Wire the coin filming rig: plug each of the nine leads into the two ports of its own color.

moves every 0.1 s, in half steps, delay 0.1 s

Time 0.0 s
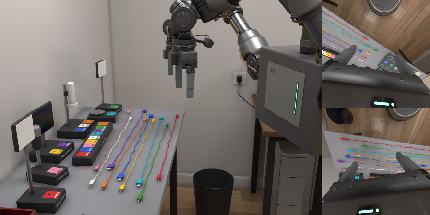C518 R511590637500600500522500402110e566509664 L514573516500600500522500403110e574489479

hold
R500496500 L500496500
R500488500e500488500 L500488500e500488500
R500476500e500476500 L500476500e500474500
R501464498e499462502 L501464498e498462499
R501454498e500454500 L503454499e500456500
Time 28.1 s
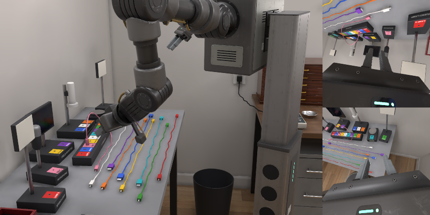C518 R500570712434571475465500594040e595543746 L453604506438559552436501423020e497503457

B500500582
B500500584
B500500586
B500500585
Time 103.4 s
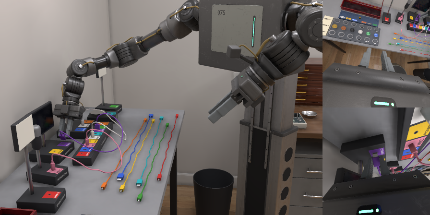C518 R396639590486582444598503480020e455568661 L526570450430570512517500599030e630544436

R500510500
R499512502
R500512500
R500512500
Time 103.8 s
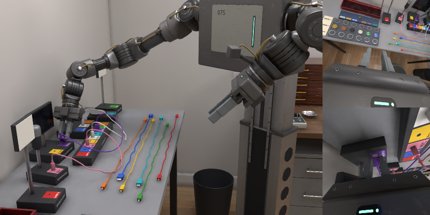C518 R396641590486582444598503480020e456569660 L526570450430570512517500599030e630544436

R500516500
R500520500
R500526500
R500530500
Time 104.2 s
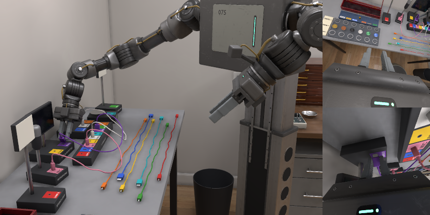C518 R396641590486581443598503480020e456569660 L527570450430570512517500599030e630544436

R500536500
R500540500
R494506499501500498500
hold
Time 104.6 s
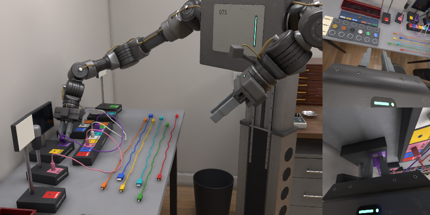C518 R396642590485581443598503480020e456569659 L527570450430570512517500599030e630544436

hold
hold
hold
hold
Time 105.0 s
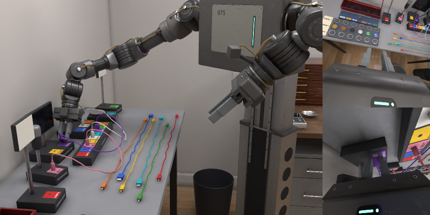C518 R395642590487581443598502480020e455569659 L526570450430570512517500599030e630544436

R496502500
R496498498
R495496493
R497496488
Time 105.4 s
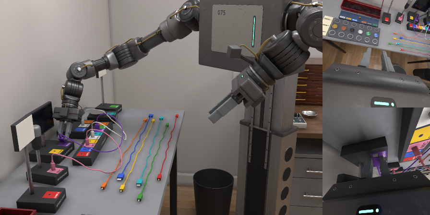C518 R395642590486581443598502480020e455569659 L526570450430570512517500599030e630544436

R497498483
R499502484
R499504488
R499508497
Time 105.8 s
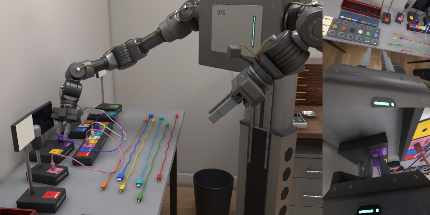C518 R394641587486581443598503480020e455569657 L526570449430570512517500599030e630544436

R500508500
R500510500
hold
hold
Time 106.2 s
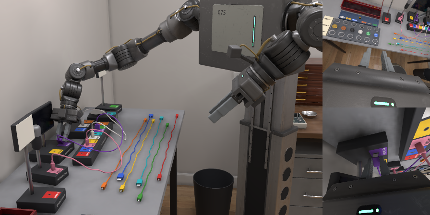C518 R394642586486581443598503480020e455569656 L526570450430570512517500599030e630544436

hold
R500506500
R502502501
R504502502500500500500
R504504500
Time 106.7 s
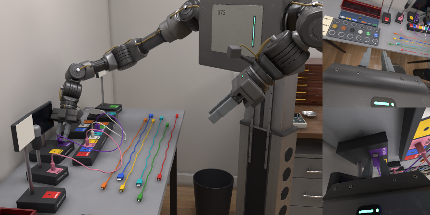C518 R394642586486581443598503480020e455569657 L526570450430570512517500599030e630544436

R506506501
R504508500
hold
R504510500
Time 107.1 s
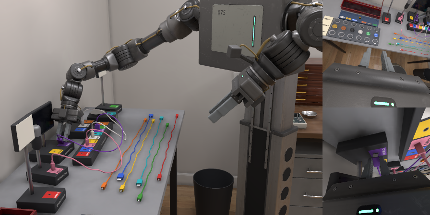C518 R394642586485581443598504479020e455570657 L526570450430570512517500599030e630544436

hold
hold
R504506502
R504502502
R505500503
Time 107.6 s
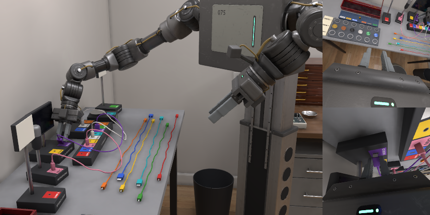C518 R395642587485581443598503479020e455570658 L526570450430570512517500599030e630544436

R507500503
hold
R503500504
R500504504
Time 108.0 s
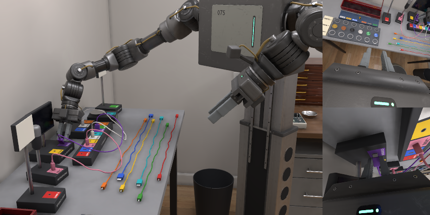C518 R395642587486581443598503480020e455570658 L526570449430570512517500599030e630544436

R501506503
R502508501
hold
R502508501
hold
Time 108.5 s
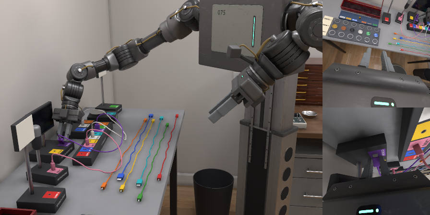C518 R395642587485580442598503479020e456570658 L526570450430570512517500599030e630544436

hold
R502508501503500499508
hold
R503506504
hold
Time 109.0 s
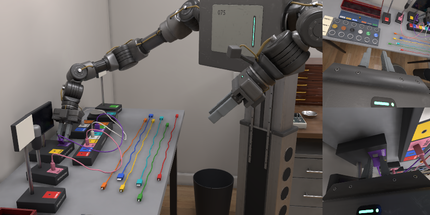C518 R395642587485581443598503479020e456570658 L526570449430570512517500599030e630544436

R504500506504500497500
R502496505503500499500
R501496507504500500500
R502498505
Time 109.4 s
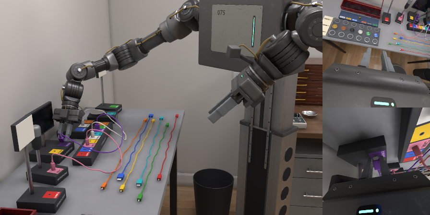C518 R396642588486582445598503479020e455569658 L526570450430570512517500599030e630544436

R500498504503500499500
R502500505503500499500
R501500507504500500500
R504500506
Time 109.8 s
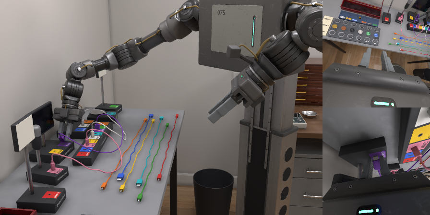C518 R396642589486583446598503479020e455569659 L526570450430570512517500599030e630544436

R502500505503500499500
R502502505504500497500
hold
hold
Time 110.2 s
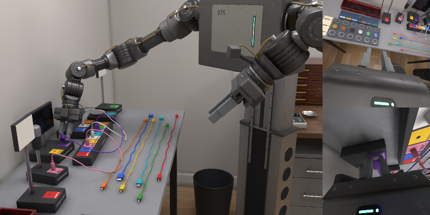C518 R396642590487585448598502480020e455568658 L526570450430570512517500599030e630544436

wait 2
R500500500500500500490
R501496498
R505480498
R512456499501496503500
R520420496498482513500
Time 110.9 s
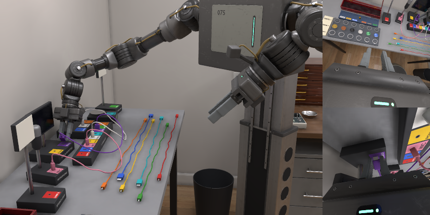C518 R397640590487585449598503480020e455567660 L526570450430570512517500599030e630544436

R524392492496466522500
R529388485495452533500 L502500501
R536398475494442541500
R542418463494436546500
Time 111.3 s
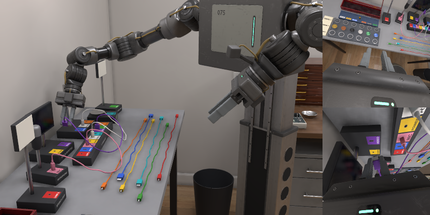C518 R401623589486582445599516499020e455560668 L526570450430570512517500599030e630544436

R548438454496436549500
R552454447498438550500
R553466445500440551500
R554476442502440552500
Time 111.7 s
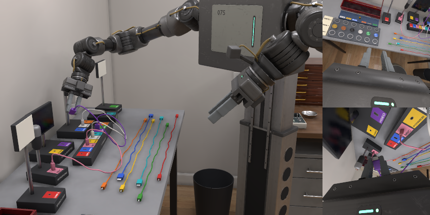C518 R410609580485576437579547538020e456555674 L526570450430570512517500599030e630544436

R553484439505438554500
R551494440509440551500
R548502441512440550500
R546510440515440552500
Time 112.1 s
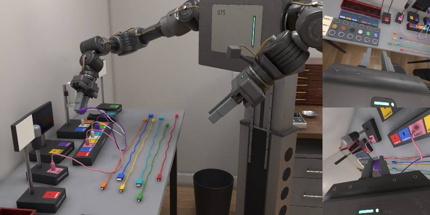C518 R422606567486573433530567568020e454558669 L526570450430570512517500599030e630544436

R544516441518440551500
R544522441521438550500
R541528442524436547500
R538534443528436544500
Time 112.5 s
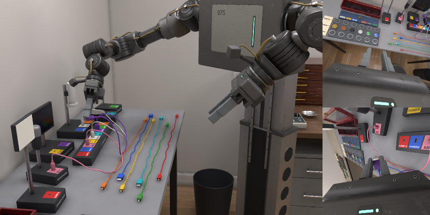C518 R431609555487577437475559577020e451562656 L526570450430570512517500599030e630544436

R536538444529436541500
R537548445530432539500
R536556453531432537500
R533570463533432533500
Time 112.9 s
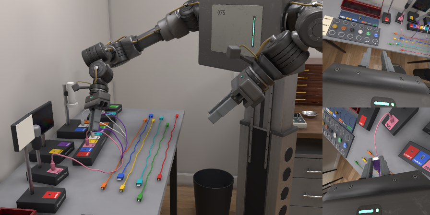C518 R438618544491585449429531563020e447565638 L526570450430570512517500599030e630544436

R527584475533430529500
R519600498534430523500
R512610517529436518500
R505608527519458511500
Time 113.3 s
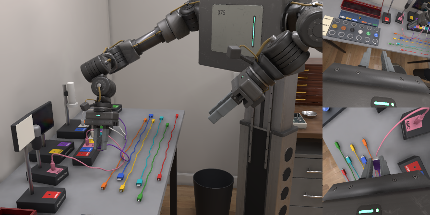C518 R443636540495594466403504526020e448568624 L526570449430570512517500599030e630544436

R503592526506482505500
R501564521
R501540516
R501516507
